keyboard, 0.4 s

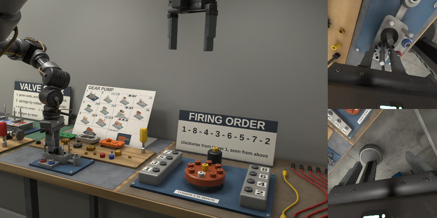R 59 -2 681, 0 100 0, 61 0 -79, 110. L -442 424 1131, 0 100 0, -14 0 -99, 39. Camera 484, 1 22 98, 100 -3 0

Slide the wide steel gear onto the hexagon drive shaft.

L> f10 x10
